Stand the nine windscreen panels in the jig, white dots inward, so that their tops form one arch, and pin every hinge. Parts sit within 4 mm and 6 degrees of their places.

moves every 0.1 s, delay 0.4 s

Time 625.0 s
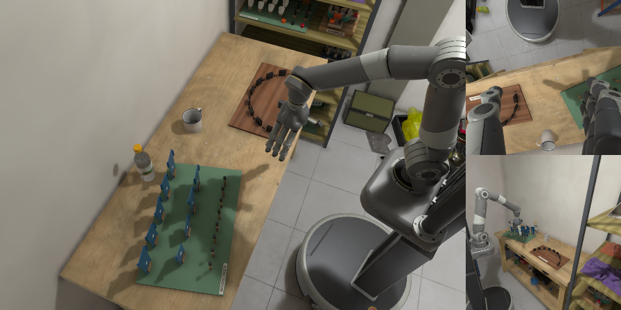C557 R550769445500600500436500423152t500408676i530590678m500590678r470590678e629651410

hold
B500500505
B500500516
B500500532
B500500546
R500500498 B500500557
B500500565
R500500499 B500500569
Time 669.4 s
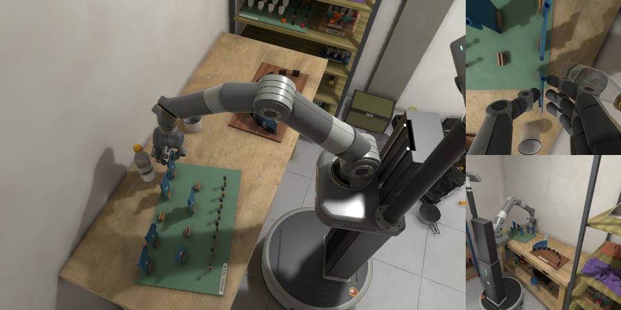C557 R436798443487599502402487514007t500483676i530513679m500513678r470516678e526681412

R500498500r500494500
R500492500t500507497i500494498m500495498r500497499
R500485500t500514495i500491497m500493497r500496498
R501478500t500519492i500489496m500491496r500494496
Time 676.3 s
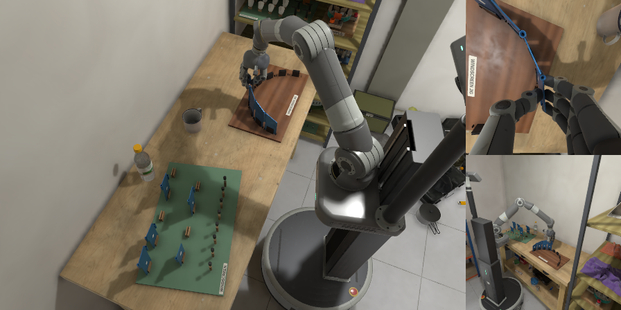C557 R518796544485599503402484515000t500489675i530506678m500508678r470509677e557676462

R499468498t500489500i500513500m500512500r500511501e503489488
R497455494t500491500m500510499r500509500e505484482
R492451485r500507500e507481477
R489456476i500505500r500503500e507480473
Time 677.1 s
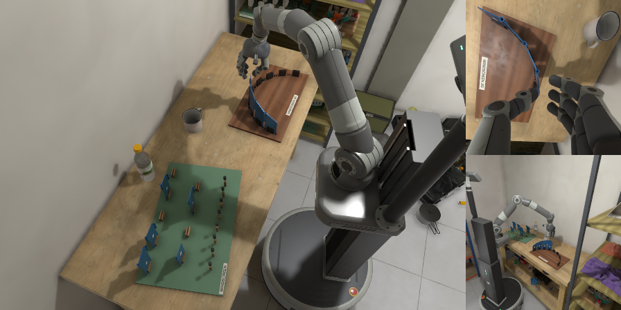C557 R516774539484599503402484515020t500477676i530520678m500521678r470520677e561667451

R476501451
R476503451
R476504451
R476505451
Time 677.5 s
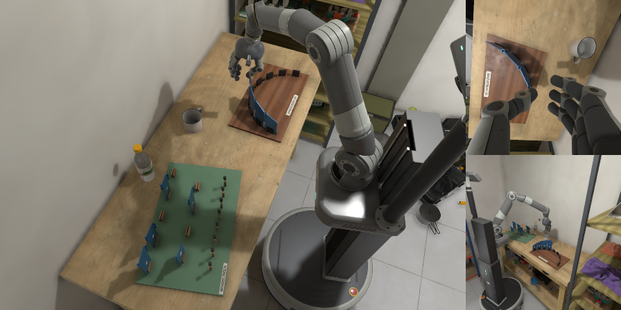C557 R507766520484599503402484515022t500477676i530522678m500521678r470521678e563659437

R476505451499499499500
R476504451
R476504451
R477504451500500500500
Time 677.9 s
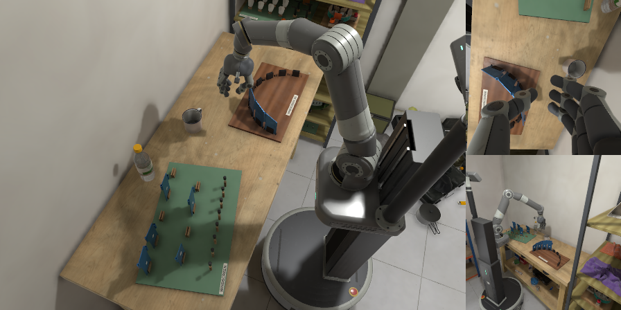C557 R496767498485599503402484515022t500476676i530522678m500521678r470521678e565656427

R477505451
R476505451
R476505451
R476504451
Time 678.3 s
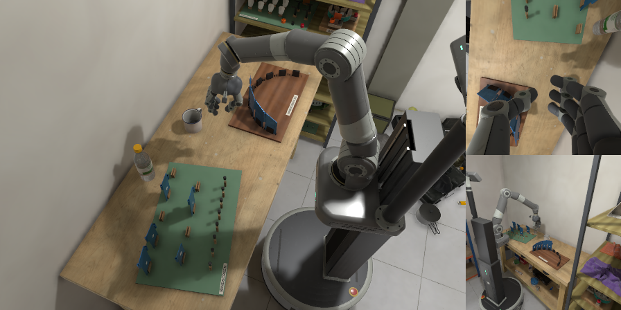C557 R485769476486599502402486514022t500476676i530522678m500521678r470521678e565655420

R476504451
R476505451
R476505452
R476504451
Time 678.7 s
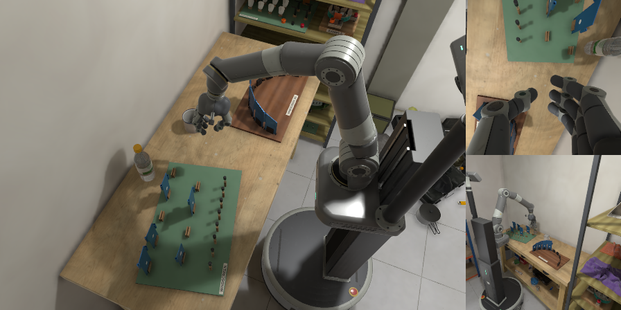C557 R475771454486599502402486514022t500476676i530522678m500521678r470521678e562655414

R477504451
R477504452500500500500
R476505451e482511480
R476505451e482512479
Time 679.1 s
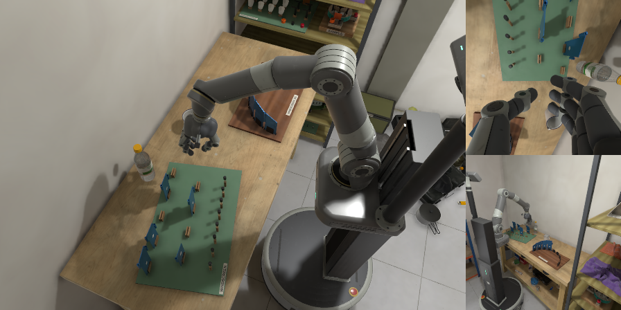C557 R464774432486599502402486514022t500476676i530522678m500521678r470521678e556657408

R476504451e482513480
R477504451499500500500
R476504451
R476505452
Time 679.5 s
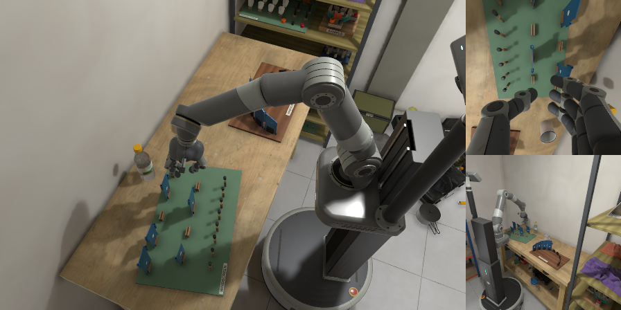C557 R453776410487599502402486514022t500476676i530522678m500521678r470521678e549662400

R477505451
R477504451
R476505451
R476506452500499500500
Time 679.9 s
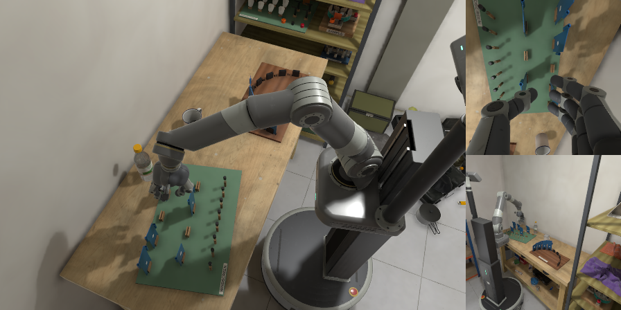C557 R442777388487599502402487515022t500476676i530522678m500521678r470521678e540669391

R477508453
R478509455
R481511461
R485512471
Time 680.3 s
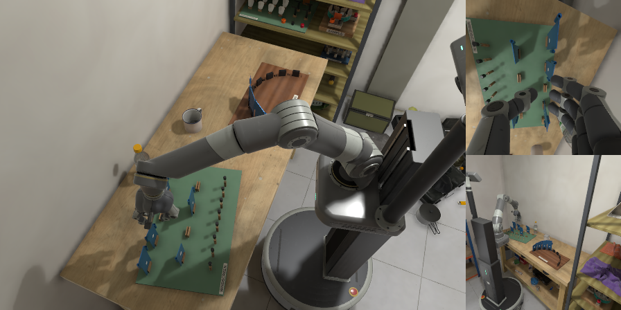C557 R432780366487599502402487514022t500476676i530522678m500521678r470521678e531681381

R491512483
R496510493
R499505499
hold
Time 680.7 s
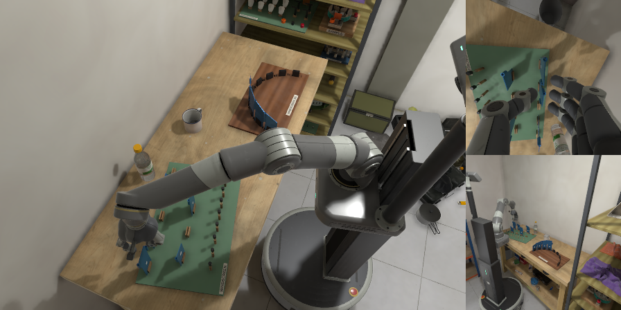C557 R423784347488599502402488514022t500476676i530522678m500521678r470521678e523696373

hold
hold
hold
R501508500t500504500i500495499m500496500r500496500
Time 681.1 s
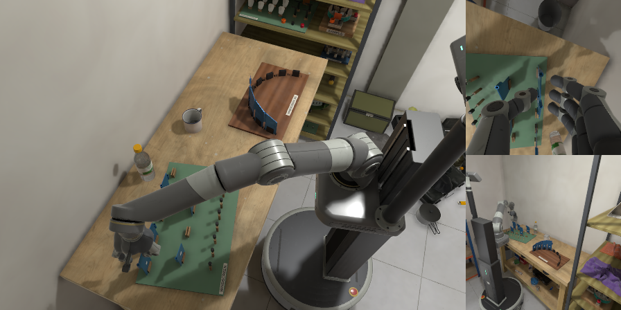C557 R421788344487599502402487514022t500476676i530522678m500521678r470521678e522698372

R502516500i500495499
R501518501t500504500i500495500m500496500
R500514501t500504500i500496500m500496500r500496500
R499509501t500504500i500496500m500496500r500496500
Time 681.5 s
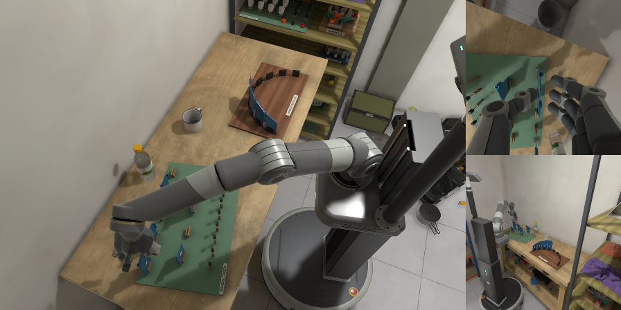C557 R421789344487599502402487514021t500477676i530521678m500521678r470521678e522698372

R499504500t500504500i500495500m500496500
Rt500504500i500496500m500495500r500496500
R500500500t500504500i500496500m500495500r500496500
Rt500504500i500495500m500495500r500496500
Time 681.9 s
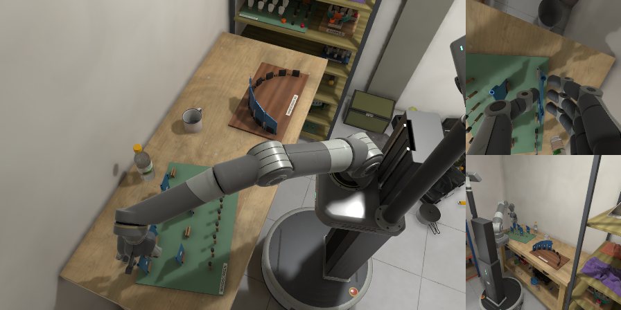C557 R421795344487599502402487514011t500482676i530516678m500516678r470516678e521700372

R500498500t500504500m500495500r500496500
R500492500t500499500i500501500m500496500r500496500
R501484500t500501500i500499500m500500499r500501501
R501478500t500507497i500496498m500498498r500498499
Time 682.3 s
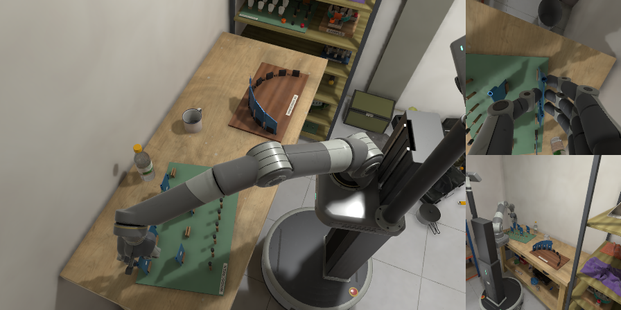C557 R421796344487599502402487514002t500486676i530511678m500511678r470511678e521700372

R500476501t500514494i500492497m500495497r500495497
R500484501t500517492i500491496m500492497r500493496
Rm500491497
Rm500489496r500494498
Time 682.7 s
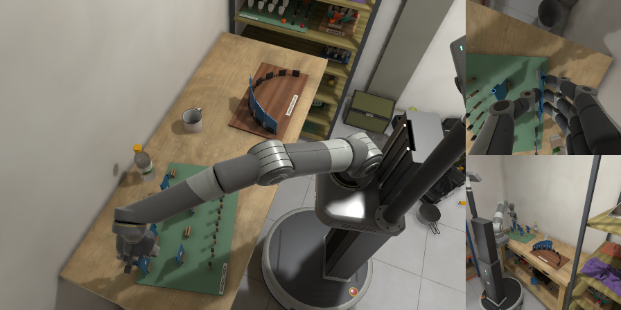C557 R421790344487599502402487514000t500486676i530510678m500509678r470510678e522698372

Ri500496499m500488495
Rt500509496i500497499m500491496r500497499
R500501500t500503499i500499500m500497499r500499500
R499502501500499500500t500499500i500501500m500501500r500501500
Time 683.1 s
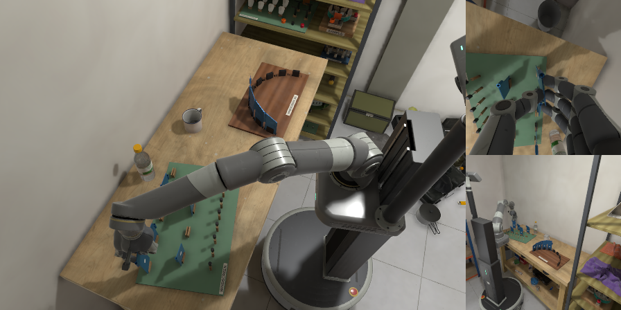C557 R421786344487599502402487514000t500490674i530506676m500510678r470507676e522697372

R498503501500497500500t500498500i500502500m500502500r500503500
R498503502500496500500t500497500i500504500m500503500r500504500
R498503502500497500500t500496500i500505500m500504500r500505500
R498502501500498500500t500489501i500512501m500510500r500511501
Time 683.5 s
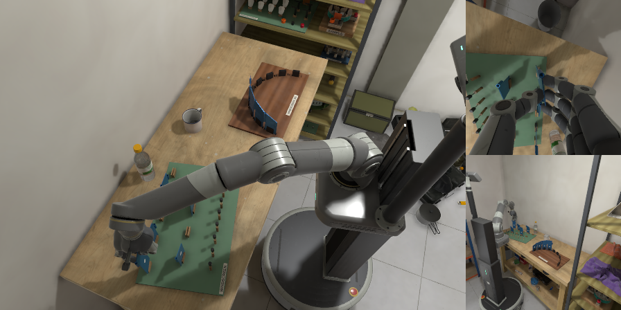C557 R421786344487599502402487513000t500489675i530506677m500511678r470507677e522697372

R499502500500498500500i500511501m500508500r500510501
Ri500509501r500508501
hold
Rt500498500r500502500
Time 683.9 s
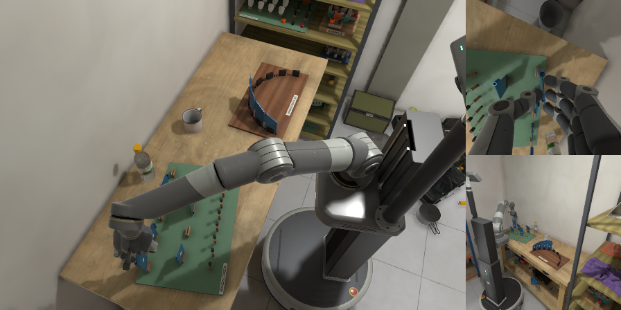C557 R420788345487599501401487508008t500485675i530512677m500516678r470513677e521699373

Ri500501500
Rr500501500
hold
hold
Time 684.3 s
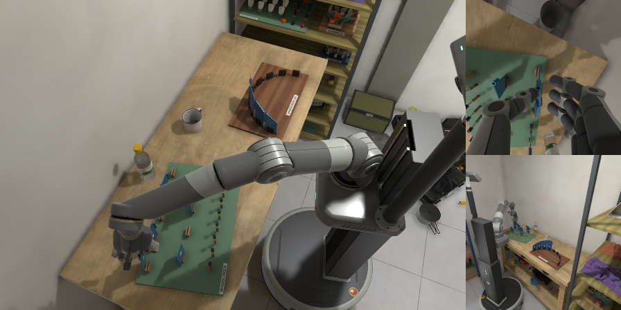C557 R420788345487599501401487507021t500477676i530521678m500521678r470520678e521699373

hold
hold
hold
R500495501t500494500i500506500m500506499r500506500
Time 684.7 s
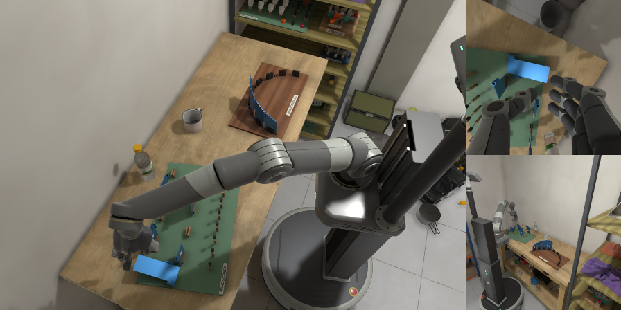C557 R420788345487599501401487507021t500477676i530521678m500521678r470521678e521699373

R500490500500499500500t500485500i500515500m500514499r500514500
R501488500501496500500t500478500i500522500m500522500r500522500
R502490500501492499500t500478500i500522500m500522500r500522500
R504495499502489499500
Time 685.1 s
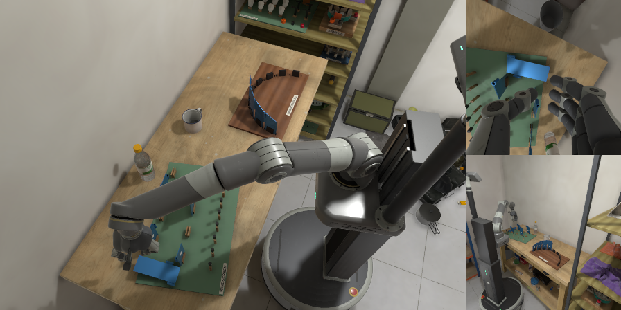C557 R420787345487599501401487507023t500476676i530522678m500522678r470522678e521698373

R504501499503486500500
R505505498503485500500
R505506498503484499500i500501500
R505507498503484499500
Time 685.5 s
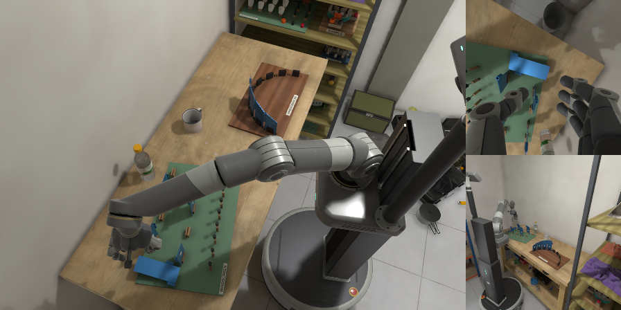C557 R421783345488599502401488496067t500454676i530545678m500545678r470545678e522697374

R505509499503485500500
R505510499503485501500
R505509498503484501500
R505510498502484500500
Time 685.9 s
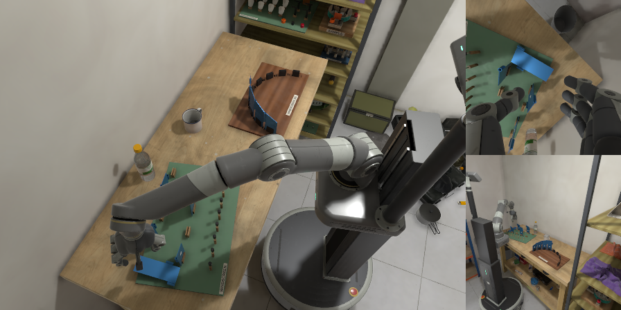C557 R423786344488599503405489471073t500451676i530547678m500547678r470547678e522696374

R505511499502484500500
R505511500503485501500
R506511499503485501500
R506511498503484501500
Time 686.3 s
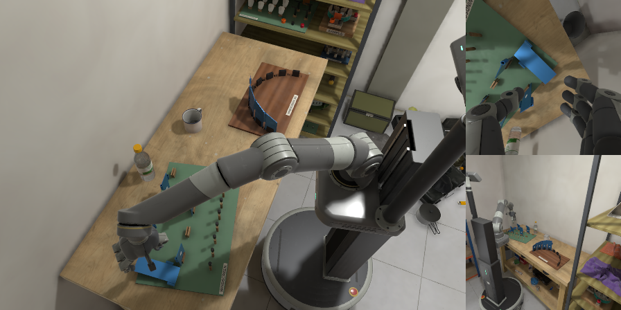C557 R425790343486599504415490448074t500451676i530547678m500548678r470548678e523694374

R505511499502484502500
R505512499502485502500
R505512499502485502500
R505513498502484502500
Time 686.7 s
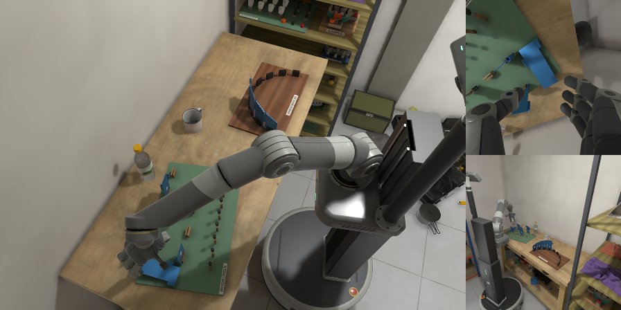C557 R427795342484599505430492429074t500451676i530547678m500548678r470548678e524693375

R505514498502484502500
R504514499502484502500
R504515499502485502500
R503516499501487502500
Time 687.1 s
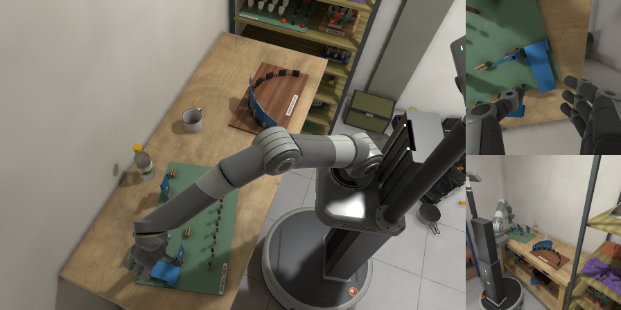C557 R430801341479598503450493414074t500451676i530547678m500548678r470548678e525691376

R503516499501489502500
R501514500501493501500
R499511500
R499506500
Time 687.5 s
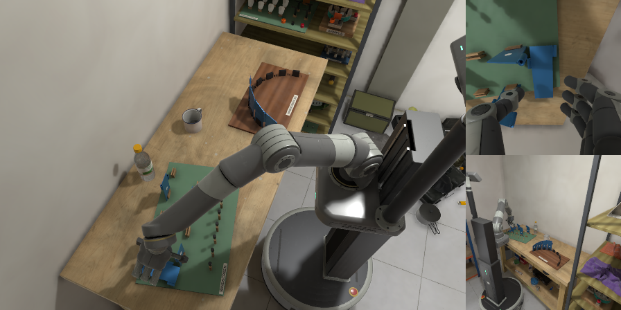C557 R431808341476597501471494404074t500451676i530547678m500548678r470548678e524691378

hold
R500499501
hold
hold
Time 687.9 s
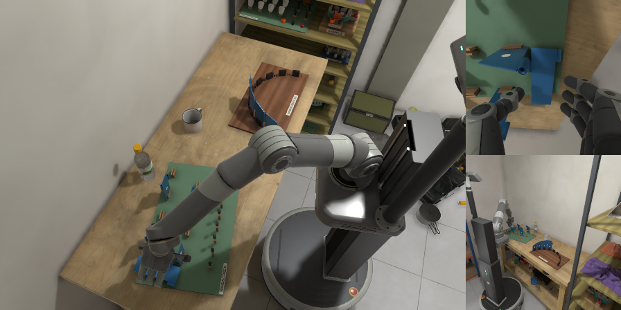C557 R431813340475597500478495403074t500451676i530547678m500548678r470548678e523693378

hold
R500513499499500499500
R500526499499500498500
R499528500
R500523500
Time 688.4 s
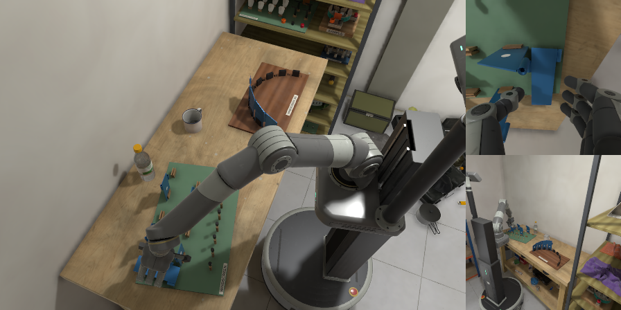C557 R431813341475597500477495403074t500451676i530547678m500548678r470548678e523693378

R501516500
R500510500
hold
hold
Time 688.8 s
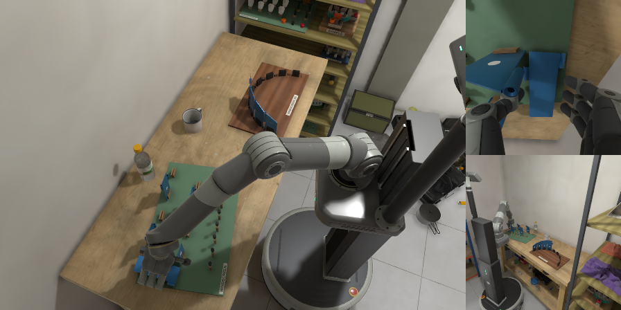C557 R431824340477597500477494403074t500451676i530547678m500548678r470548678e519699377

R501499500
hold
Rt500504500i500496500m500496500r500496500
Rt500505500i500495500m500495500r500495500
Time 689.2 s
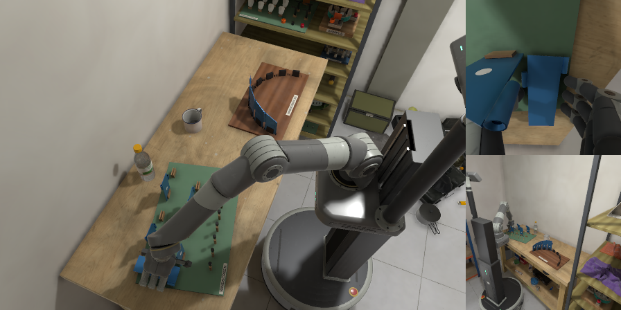C557 R431827340477597500477494403074t500451676i530547678m500548678r470548678e518701376

Ri500495500
Rt500505500i500495500m500495500r500495500
Rt500505500i500495500m500495500r500495500
Rt500505500i500495500m500495500r500495500
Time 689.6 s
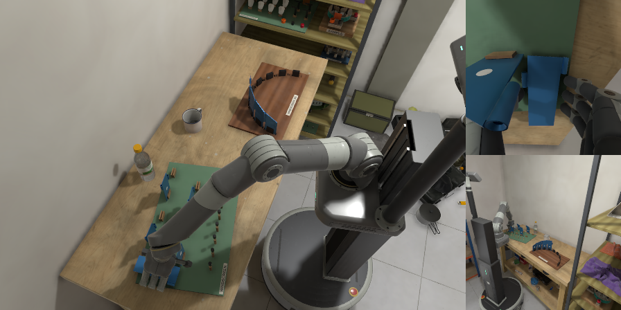C557 R431827340477597500477494403069t500453676i530545678m500545678r470545678e518701376

Rt500505500i500495500m500495500r500495500
Rt500505500i500495500m500495500r500495500
Rt500501500i500495500m500495500r500495500
Rt500505499i500498500m500499500r500499500
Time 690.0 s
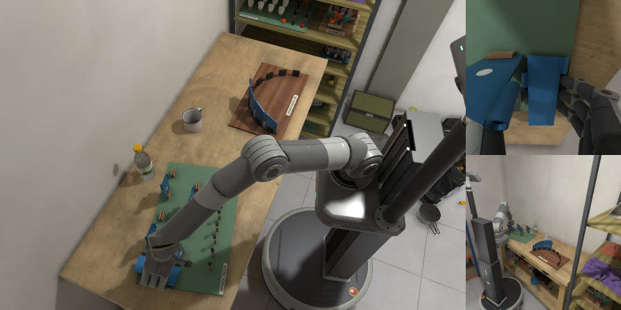C557 R431827340477597500477494403059t500458676i530540678m500540678r470540678e518701376

Rt500515497i500494499m500495499r500495499
Rt500524494i500490498m500491498r500491498
Rt500526493i500488497m500488498r500488498
Rt500525493i500486497m500486497r500486497
hold
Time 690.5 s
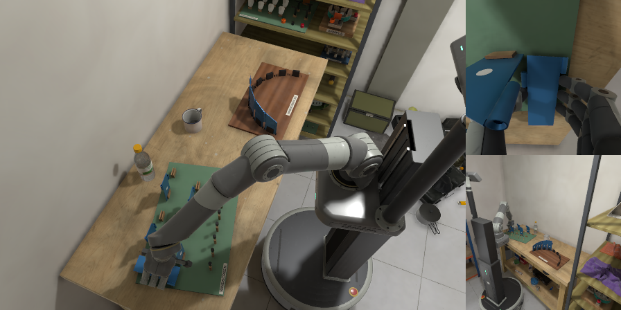C557 R431827340477597500477494403055t500459676i530537678m500537678r470537678e518701376

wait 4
R500499501
R500497500
R499492500
R498488499
R496483498
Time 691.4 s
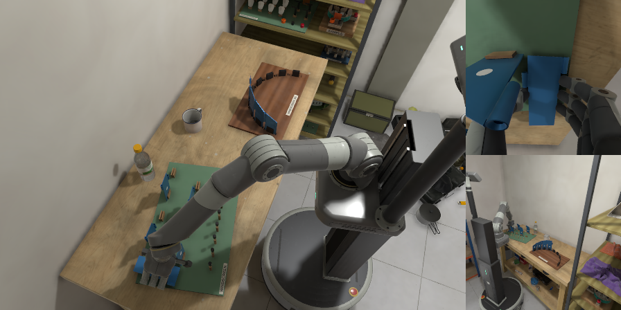C557 R431827340477597500477494403052t500461676i530537678m500537678r470537678e518701376

R494479497
R493478497
R493481497
R495489498
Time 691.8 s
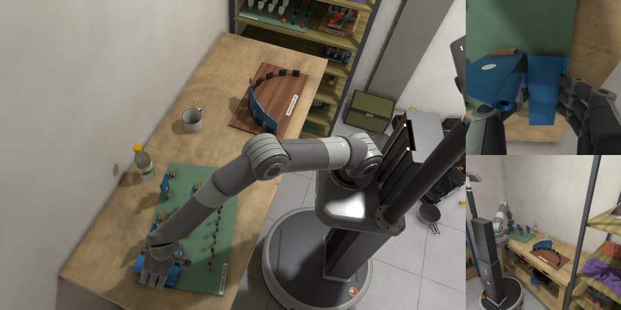C557 R430823340477597500477494403052t500461676i530537678m500537678r470537678e519699377

hold
R500500500
hold
R501498500
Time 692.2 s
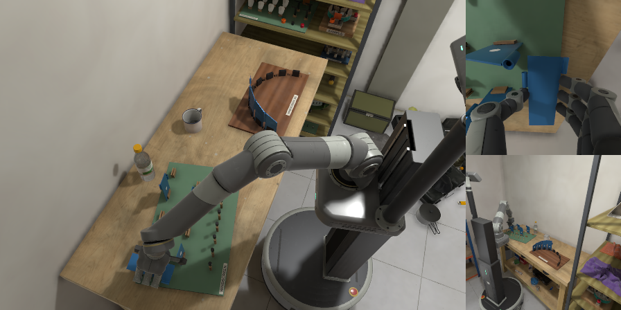C557 R427814339477597499477494403052t500461676i530537678m500537678r470537678e520697377

R500494500500501500500
R498487499500502499500
R496474497500502499500
R495462496500503498500
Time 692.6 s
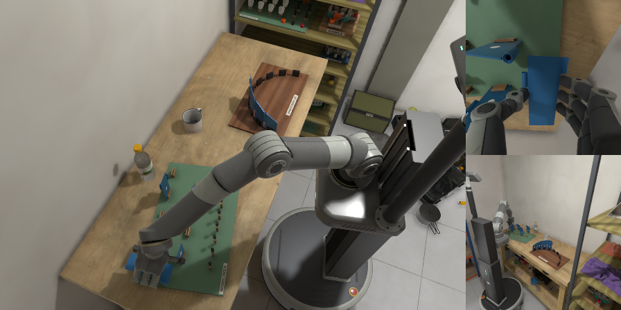C557 R427813339477597500477494403052t500461676i530537678m500537678r470537678e520697377

R497452500499507497500
R500449506498510496500
R504452515498513494500
R508459523498515492500
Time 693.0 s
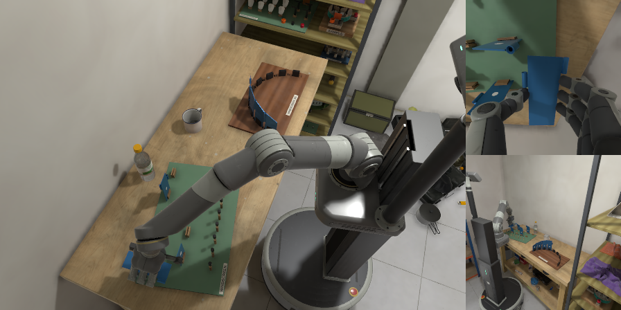C557 R426803337478598500474495404052t500461676i530537678m500537678r470537678e522695377

R512469529497516492500
R515479532496517493500
R517486534496517493500
R518490535496517493500
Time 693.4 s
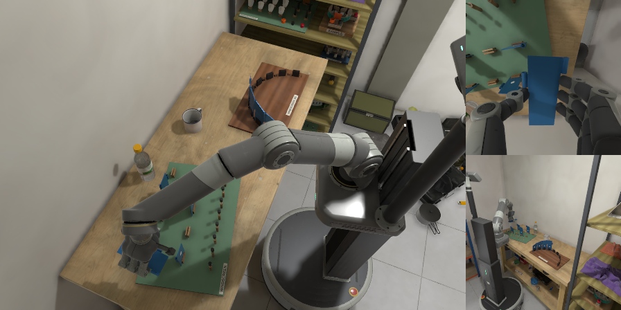C557 R428782343487599501455494411052t500461676i530537678m500537678r470537678e525688381

R518493536495517493500
R519495538495517494500
R520496539494516494500
R520497538494516495500e513484518
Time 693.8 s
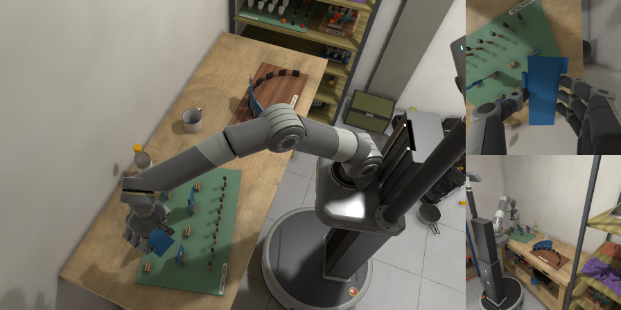C557 R435774358496600496433495426052t500461676i530537678m500537678r470537678e529680389

R520497538494517495500
R520497537494517495500
R520497538493516496500
R520497538493516497500
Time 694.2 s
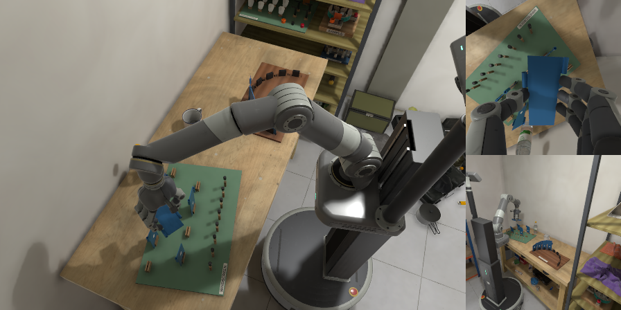C557 R444773374502599487416495446052t500461676i530537678m500537678r470537678e535672398

R520497538493516497500
R521497537493516497500
R521497537492517498500
R520497537492517499500
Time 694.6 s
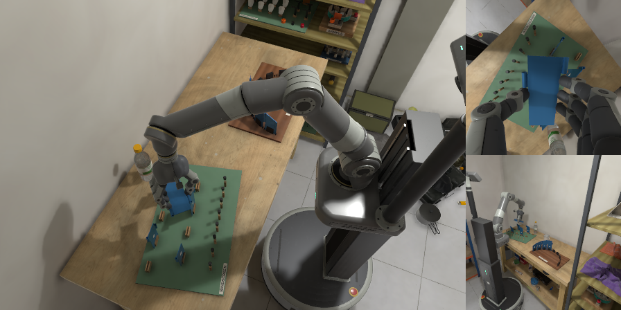C557 R453771391503597476405495470052t500461676i530537678m500537678r470537678e542666407

R520497538493516499500
R521497538493516499500
R521497537492516500500
R521497537492516500500
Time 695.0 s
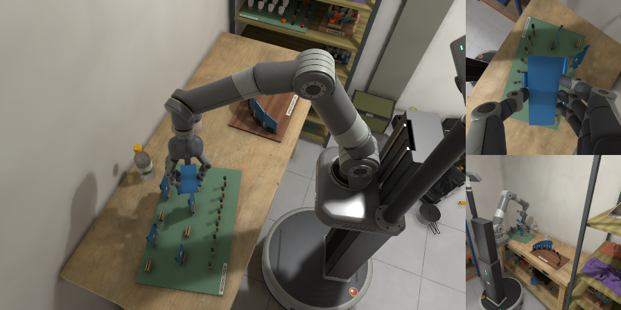C557 R462770407497594465400495496052t500461676i530537678m500537678r470537678e551661415

R521497537493516501500
R521497537493516501500
R522497537493517502500
R521498536493517503500
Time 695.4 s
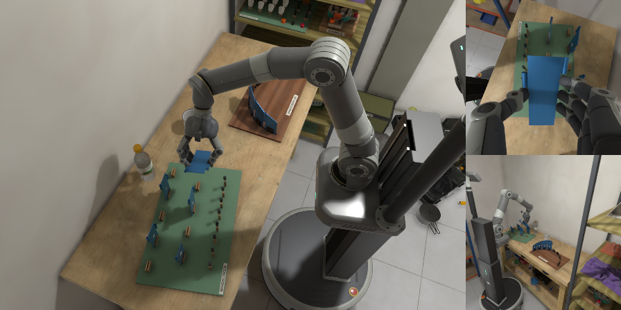C557 R471768424487589456402497522052t500461676i530537678m500537678r470537678e559657421

R521497536493516503500
R522497536493516503500
R522498537494517504500
R521498537494517504500
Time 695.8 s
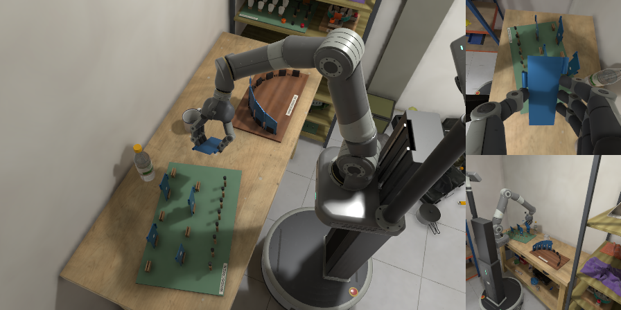C557 R480767440471583452412497547052t500461676i530537678m500537678r470537678e566655425

R521497537495516505500
R521498538495516505500
R522498539495517506500
R522498540495517506500
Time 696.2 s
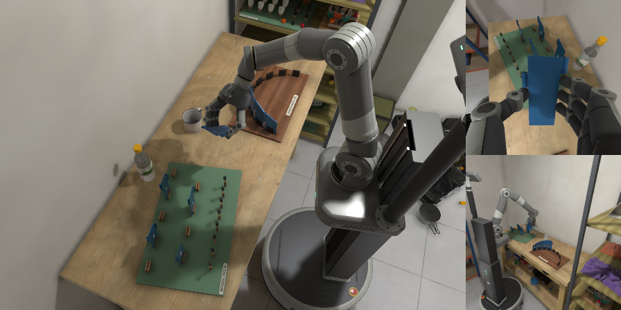C557 R489766457454576453427498568052t500461676i530537678m500537678r470537678e572654429

R522498541496516506500
R521498542496516507500
R521499543497517507500
R521499545497517507500
